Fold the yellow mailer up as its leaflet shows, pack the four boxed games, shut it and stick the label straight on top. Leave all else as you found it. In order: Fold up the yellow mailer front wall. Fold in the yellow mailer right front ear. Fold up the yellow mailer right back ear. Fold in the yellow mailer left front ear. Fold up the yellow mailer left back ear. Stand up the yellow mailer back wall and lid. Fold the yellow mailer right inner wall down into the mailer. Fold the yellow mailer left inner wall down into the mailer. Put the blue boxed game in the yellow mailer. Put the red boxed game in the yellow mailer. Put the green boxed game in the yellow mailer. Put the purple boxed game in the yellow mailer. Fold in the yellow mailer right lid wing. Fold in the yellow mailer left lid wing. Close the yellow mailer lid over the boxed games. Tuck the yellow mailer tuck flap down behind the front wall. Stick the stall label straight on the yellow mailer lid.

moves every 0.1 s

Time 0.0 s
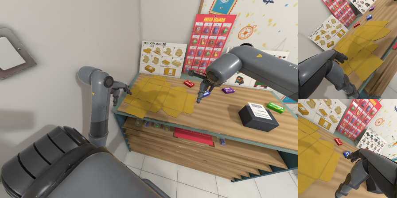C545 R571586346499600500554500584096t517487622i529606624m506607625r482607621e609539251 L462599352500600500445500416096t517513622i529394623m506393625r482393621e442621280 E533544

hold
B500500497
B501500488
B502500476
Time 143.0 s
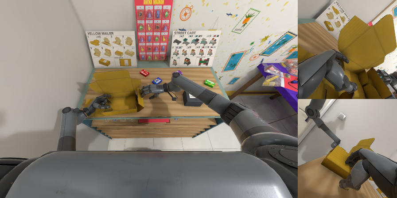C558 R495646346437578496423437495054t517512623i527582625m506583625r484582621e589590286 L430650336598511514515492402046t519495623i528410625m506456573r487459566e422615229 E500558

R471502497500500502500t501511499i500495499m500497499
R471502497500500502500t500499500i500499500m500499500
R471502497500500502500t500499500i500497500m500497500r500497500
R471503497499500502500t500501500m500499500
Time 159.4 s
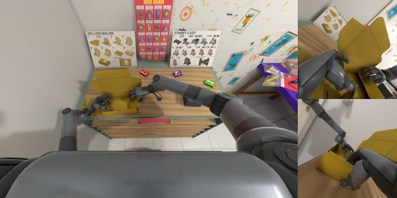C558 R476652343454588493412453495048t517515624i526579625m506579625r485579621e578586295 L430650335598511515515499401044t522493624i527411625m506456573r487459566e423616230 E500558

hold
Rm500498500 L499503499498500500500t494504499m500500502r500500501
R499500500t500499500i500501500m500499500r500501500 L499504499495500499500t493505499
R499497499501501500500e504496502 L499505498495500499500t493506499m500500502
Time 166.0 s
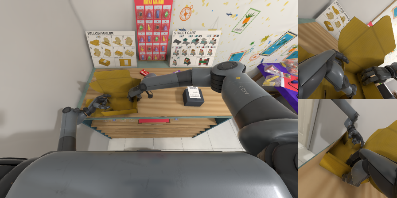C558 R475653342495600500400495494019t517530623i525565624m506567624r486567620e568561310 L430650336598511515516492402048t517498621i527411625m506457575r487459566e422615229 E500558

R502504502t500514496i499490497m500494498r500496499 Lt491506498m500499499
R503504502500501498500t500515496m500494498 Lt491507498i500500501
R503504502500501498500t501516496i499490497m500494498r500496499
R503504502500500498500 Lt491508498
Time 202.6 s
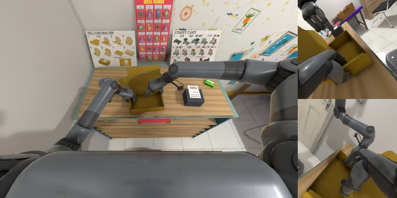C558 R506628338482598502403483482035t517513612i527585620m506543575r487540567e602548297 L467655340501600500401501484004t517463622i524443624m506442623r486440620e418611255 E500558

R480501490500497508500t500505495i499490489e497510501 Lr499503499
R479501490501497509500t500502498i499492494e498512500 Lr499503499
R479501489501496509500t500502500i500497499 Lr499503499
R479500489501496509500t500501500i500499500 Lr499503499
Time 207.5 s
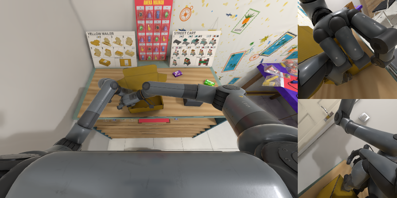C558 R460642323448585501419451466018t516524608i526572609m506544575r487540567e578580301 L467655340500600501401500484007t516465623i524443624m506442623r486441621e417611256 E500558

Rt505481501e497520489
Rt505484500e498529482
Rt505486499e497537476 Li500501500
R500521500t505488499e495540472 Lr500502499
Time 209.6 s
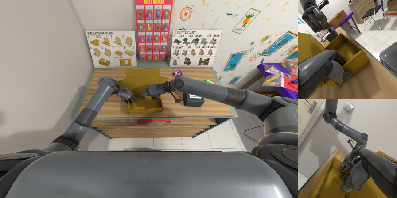C558 R503629333461592507408461504021t518520608i526572609m506544575r487540567e612570279 L465655337500600501400500503003t518462622i525441624m506442623r487444620e415609257 E500558

R558502522492528489500 L495500496500509500500
R558502522493528489500
R557502521493528489500
R557502521492528489500
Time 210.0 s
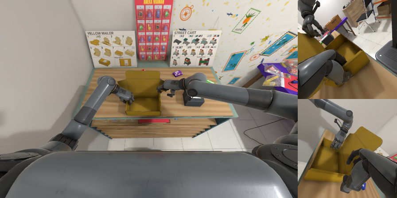C558 R529630342480598509413478545021t517520608i526572609m506544575r487540567e621558271 L463655336501600501401501511004t518462622i525441624m506443623r487444620e414608258 E500558

R556503522492528489500
R554503522493526490500
R546502519494523491500
R535502514495518493500
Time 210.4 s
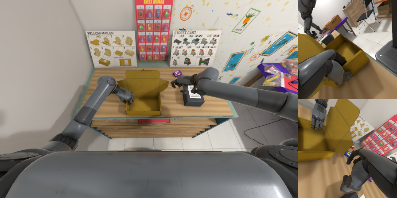C558 R552631351497600502435496576021t517520608i526572609m506544575r487540567e624556266 L463655336501600501401501510003t518462622i525441624m506443623r487444620e414608258 E500558

R518501507498509496500
hold
hold
R499501500500500500500
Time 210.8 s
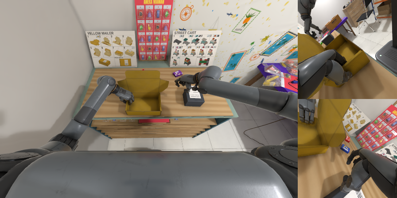C558 R557631353500600500442500581021t517520608i526572609m506544575r487540567e624556266 L463655336501600501401501510003t518462622i525441624m506443623r487444620e414608258 E500558

Lt503471485r500502499
L500501500
L500501499
hold
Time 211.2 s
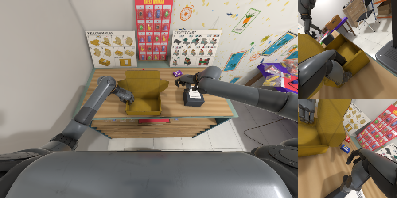C558 R557631353500600500442500581021t517520608i526572609m506544575r487540567e624556266 L463655336501600501401501510003t518462622i525441624m506443623r487444620e414608258 E500558

hold
L500501500
Rt500499502i500502504m500500502
Rt499493509i501510511m500502515r500499507
Rt499481515i502523515m500520538r500506531
Rt500473512i502528510m500550545r498536552
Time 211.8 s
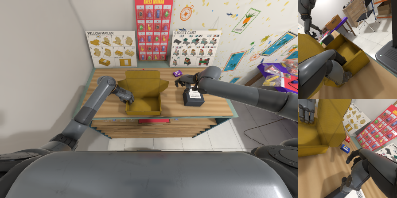C558 R557631353500600500442500581036t517513617i527584621m506546593r487539578e624556266 L463655336501600501401501510003t518462622i525441624m506443623r487444620e414608258 E500558

Rt501476505i502519504m500558532r495564544 Lt502471486r499501500
Rm500538512r495559521
Rt500494499i500503499m500519500r497529503
Rt500496499m500509499r499512498
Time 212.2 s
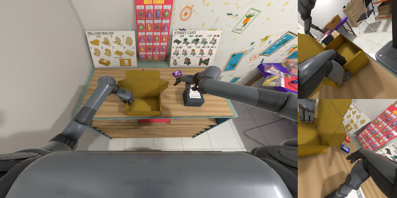C558 R557631353500600500442500581095t517490622i529602625m506601625r483601622e624556266 L463655336501600501401501510003t518462622i525441624m506443623r487444620e414608258 E500558

hold
Rm500503500
hold
Rr500501500
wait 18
Lt501472486i499519491m500509495r499501500
hold
hold
hold
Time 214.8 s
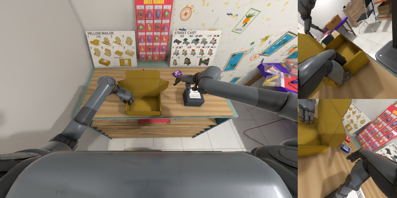C558 R557631353500600500442500581096t517487622i529604624m506607624r482607621e624556266 L463655336501600501401501510003t517462622i525441624m506443623r487443621e414608258 E500558

R489501512500499500500t500512502i500495501m500494500r501494500
R476502525500498500500i499489501m500488500r501489500
R466504536500497500500i499490500m500487500r501489500 Lr499502500
R461505541500497500500t500506500i499493499m500489500r501489500
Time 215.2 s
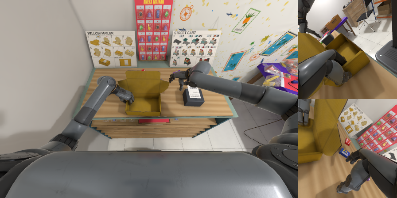C558 R548632363500600500440500580080t517498624i528593626m506596624r483597621e617562276 L463655336501600501401500510003t517462622i525442624m506442623r487443621e414608258 E500558

R458504544500496500500t500505500i500500499m500494500r500495500
R457504545501496499500t500502500m500499500r500496500e457511543 Lr499503499
R458504544501497499500t500508500i500496500m500498500
R460503543501497500500t499501500i500499500m500499500
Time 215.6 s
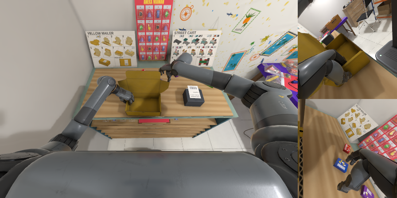C558 R527634383500600499435501576069t517505624i528590625m506591624r483591621e599568294 L464655336501600501401500510003t517462622i525442624m506442623r487443621e414608258 E500558

R464503537501497500500t500504500i500499500m500498500
R472502529501498500500t500498500i500500499m500500501
R485501517501499500500i500499500
hold
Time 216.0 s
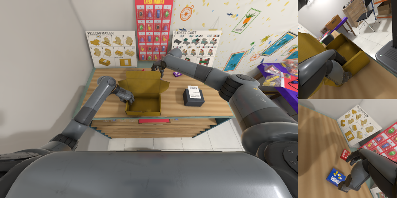C558 R517635393500600499433501574069t517505624i528590624m506590625r483591621e582569303 L464655336501600501401501510003t517462622i525442624m506442623r487443621e415608258 E500558

Rm500500499
Rm500500499
hold
hold
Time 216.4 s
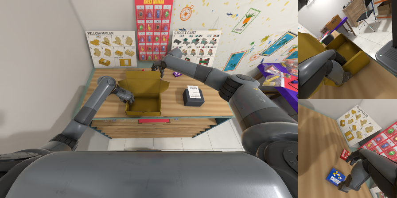C558 R517635394500600500433500574069t517504624i527590625m506590624r483591621e582569303 L463655336501600501401501510003t517462622i525442624m506442623r487443621e414608258 E500558

R500518500
R500536500
R500542500
R500538501
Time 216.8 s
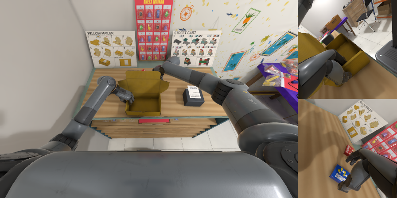C558 R517650394500600499433501574070t517504624i527590625m506590624r484591621e577575302 L463655336501600501401501510003t517462622i525442624m506442623r487443621e414608258 E500558

R500534500
R500528500
R501516500 Lm500509496r499503499
R500505500
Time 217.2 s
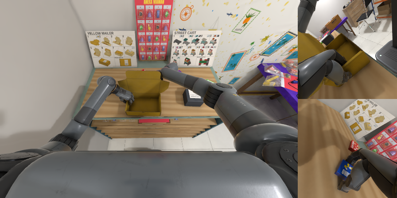C558 R518659394500600500433500574069t517504624i527590625m506590624r484591621e571579302 L464655336501600501401501510003t517462622i525442624m506442623r487443621e414608258 E500558

Ri500501500
Rt500502500i500498500m500497501r500498500
Rt500508500i499493500m500491501r501492500
Rt500512500i499489500m500488500r501488500
Rt500511500i499489500m500488500r501488500
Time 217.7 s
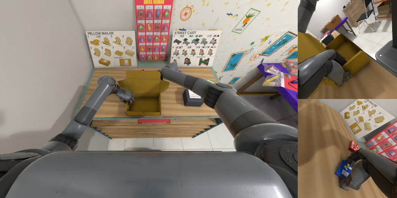C558 R517659394500600500433500574056t517510624i527583625m506583625r484583621e571579302 L464655336501600501401501510003t517462622i525442624m506442623r487443621e414608258 E500558

Rt500510500i499489500m500488500r501488500 Lt502472487r499504499
Rt500505500i499488500m500493500r500495500
R501501500t500502499i500501499m500500499r500499500
Rt500507499i500501499m500501499r500499499
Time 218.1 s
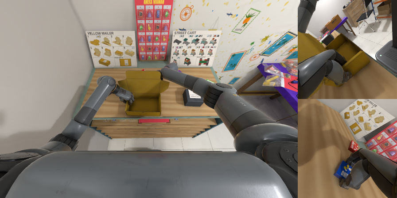C558 R517659394500600500433500574047t517513624i526577625m506577625r485576621e571579302 L464655336501600501401501510004t517462622i525442624m506442623r487444621e414608258 E500558

Rt500511499i500500499
Ri500498500m500499500r500499500
Rt500511499i500495500m500495500
Ri500494500r500499500
Rm500495499
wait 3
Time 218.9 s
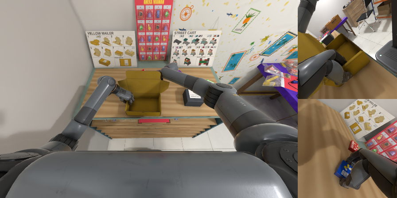C558 R518659394500600500433500574045t517515624i526578625m506577625r485577621e571579302 L464655336501600501401501510004t517462622i525442624m506442623r487444621e414608258 E500558

R500485500e510491502
R500467500e521484503
R503451497e530480501 Lt503472487i499518492r499504498
R507447489e537479496
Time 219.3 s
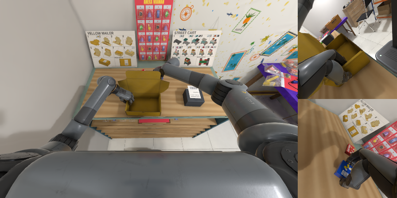C558 R518647393500600500433500574045t517515624i526578625m506577625r485577621e579574302 L464655336501600501401501510004t517462622i525442624m506442623r487444621e414608258 E500558

R520461472500501500500
R532482454499502500500
R539495445499502501500
R539499444499502501500
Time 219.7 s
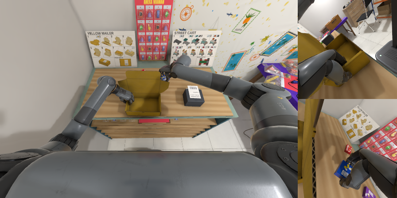C558 R530636376500600500435500576045t517515624i526578625m506577625r485577621e602569291 L463655336501600501401501510004t517462622i525442624m506443623r487444621e414608258 E500558

R539501444499502500500
R539501443499502500500
R538500442499503500500
R531501443499505500500
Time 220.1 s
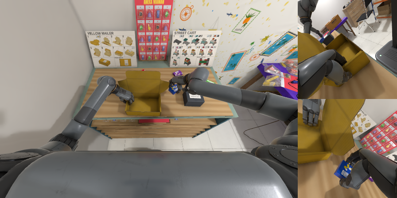C558 R547635352500600501438500578045t517515624i526578625m506577625r485577621e621563269 L463655336501600501401501511004t517462622i525442624m506443623r487444621e414608258 E500558

R499502454499512500500
R464502467499519500500
R441502483500523500500e477551513
R433501494500524500500e461559528
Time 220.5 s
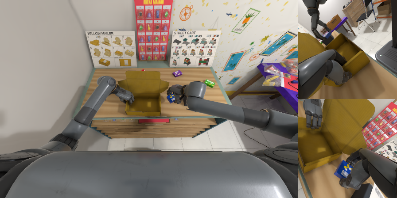C558 R537636337500600500459500591045t517515624i526578625m506577625r485577621e620573264 L463655336500600501401500510004t517462622i525442624m506443623r487444621e414608259 E500558

R430500498501523500500e447558534
R433500498501522499500e439550534
R441500498501520499500e440537529
R453500497500516500500e449525521
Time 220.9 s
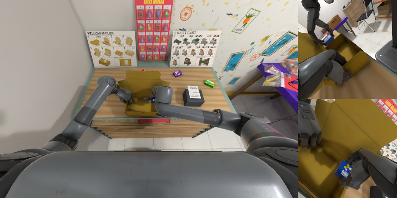C558 R509636336500600500492500600045t517515624i526578625m506577625r485577621e596594277 L464655336501600501401500511004t517462622i525442624m506442623r487444621e414608258 E500558

R474500498500509500500
R492500499
hold
hold
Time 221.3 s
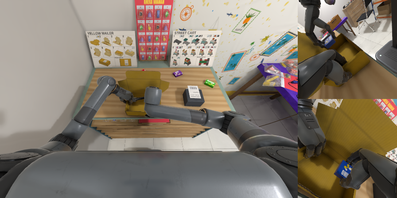C558 R502636335500600500500500600045t517515624i526578625m506577625r485577621e588597280 L464655336501600501401500511004t517462622i525442624m506443623r487444621e414608258 E500558

hold
hold
R500513500
R500527499500501500500
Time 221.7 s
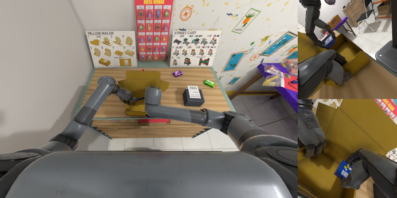C558 R502637335500600500500500600045t517515624i526578625m506577625r485577621e588597279 L464655336501600501401500511004t517462622i525442624m506443623r487444621e414608258 E500558

R500533498
R500533498500501500500
R501529499e498504495
R500524499e499503497
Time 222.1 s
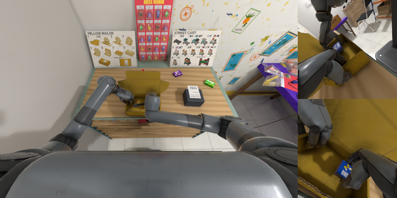C558 R502652335500600499501501600045t517515624i526578625m506577625r485577621e587601276 L463655336500600501401500510004t517462622i525442624m506443623r487444621e414608258 E500558

R500519500e498503497
R500515499t500508499i500496499m500497499e498503497
R501508500t500503500i500499500m500499500r500499500
Rt500499500i500501500m500501500r500501500
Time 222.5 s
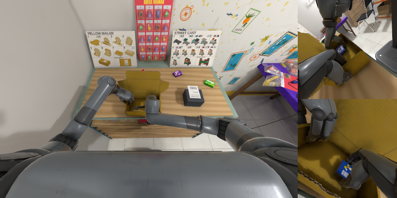C558 R502658334500600500501500600046t517515624i526578625m506577625r485577621e586602275 L463655336500600501401500511004t517462622i525442624m506443623r487444621e414608258 E500558

Rt500499500i500502500r500502500
Rt500498500i500502500m500502500r500503500
Rt500498500i500503500m500503500r500503500
Rt500494500i501506500m500507500r499506500
Ri501509500m500509500r499506500
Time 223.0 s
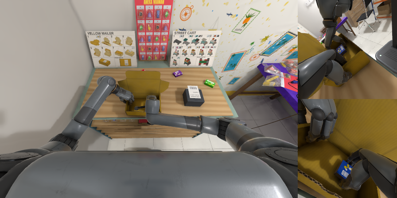C558 R502658335500600500501500600056t517510624i527582625m506582625r484583621e586602275 L463655336501600501401500510004t517462622i525442624m506443623r487444621e414608259 E500558

Ri501508500m500508500
Rt500499500i501506500
Rm500503500
Ri500501500
Ri500497500 Lr499503499
Rm500501500
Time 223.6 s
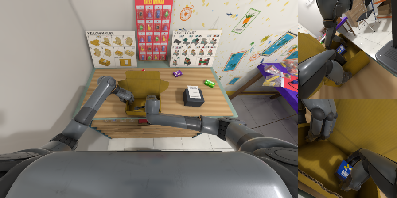C558 R502659335500600500501500600063t517508624i527588625m506588624r484586621e586602275 L463655336501600501401500510004t517462622i525442624m506443623r487444621e414608258 E500558

R499498501i500497500
R499486501i500498500m500499500
R499472500m500498500
R500458500e505492508
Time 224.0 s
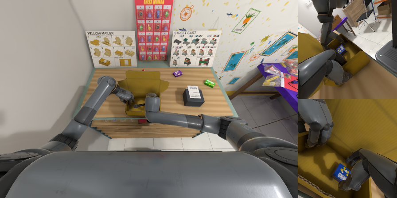C558 R502650335500600500501500600062t517508624i527586625m506587624r484586621e587601276 L463655336501600501401500510004t517462622i525442624m506443623r487444621e414608258 E500558

R503450500500501500500t500496500i500503500m500502500r500504500e506489510
R518453500500504500500t500495500i500505500m500504500r500505500e514489504
R535462499500507500500e524489494 L502501501
R551479498499510500500e533489482 L511501506
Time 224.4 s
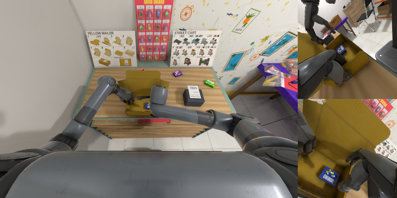C558 R513631334499600500509500600070t517503624i528590625m506590624r484590621e594596277 L464655337501600501401501510004t517462622i525442624m506443623r487444621e415608259 E500558

R561493499499512500500e538488473 L521501512500499500500
R566501499500513500500e538485468 L526501516
R565502501500513499500e536481468 L527501517500499500500
R563501508500512499500e531478473 L526501516500498500500
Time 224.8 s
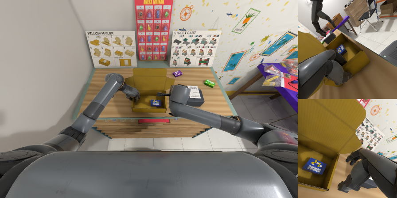C558 R540631335500600500527500596071t517503624i528590625m506591624r484590621e609589264 L475655343500600500400500509004t517462622i525442624m506442623r487443621e420608266 E500558

R561502517500510500500 L525501515
R558502526500508500500 L525501515500499500500
R555503533500507499500 L525502516500498500500
R554503537500507499500 L526502516
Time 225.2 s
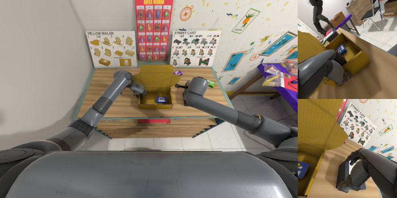C558 R566632347500600500539500592071t517503624i528590625m506591624r484590621e618581257 L486655350501600500400501506004t517462622i525442624m506443623r487444621e428607273 E500558

R553503538500506500500e505487505 L524502515500499500500t502479491i499513495m500506497r500503499
R553503538500506500500e504487508 L515502510t500493497i500505498m500502499r500501500
R552502538500506500500 Lt500501500i500499500m500499500r500499500
R552502537501506499500 Lt500501500i500499500r500498500
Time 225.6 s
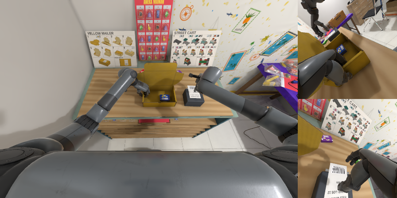C558 R586633361499600499546501589071t517503624i528590625m506591624r484590621e620576260 L491655353500600500400500506006t517464622i525441624m506442623r487443621e432605278 E500558

R552502537501506499500 L499499500t500501500i500498500m500498500r500497500
R552502537500506500500 L499486500t500501500i500498500m500497500r500497500
R552502537500506500500 L499470500t500506500i501494500m500494500r499493500
R551502536501506499500 L499461500t499514500i501487500m500488501r499487500
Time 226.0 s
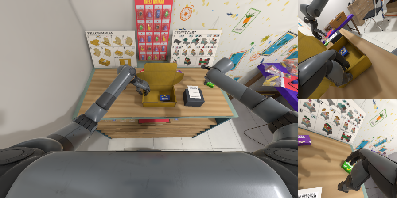C558 R612635379499600499555502584071t517503624i528590625m506591624r484590621e616575268 L491647353500600500400500506015t517468623i525436624m506437623r486437621e431605278 E500558

R549502535501505499500 L497460499500498500500t499505501i500496501m500497501r500496500e497497502
R543502531501504499500 L487467500500489500500t500507501i500495501m500494501r499494500
R534502525501504499500 L476477500500480500500t500508500i501493500m500492500r499492500
R518501514 L467487500500474500500t500514500i501486499m500485500r499486500
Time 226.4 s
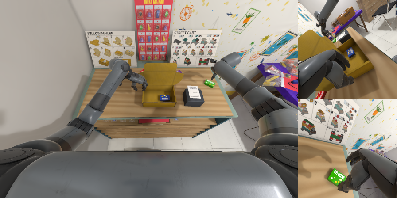C558 R628636391499600499560501580071t517503624i528590625m506591624r484590621e608575281 L485635353500600501400500490031t517477624i526429625m506429625r485429621e427606275 E500558

L463493500500470500500t500517500i502483500m500483500r499484500
L461496499500469500500t500517500i501485500m500484500r499485500
L462496499500469500500m500490500r499489500
L464496500500470500500e498510473
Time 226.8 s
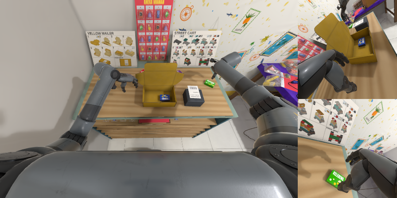C558 R630635392500600500560500580071t517503624i528590625m506591624r484590621e607575283 L467632353500600501418500442071t517497624i528410625m506409625r484410621e422610263 E500558

L465497501500471500500
L469498501500475500500
L475498500500480500500
L486498500500488500500
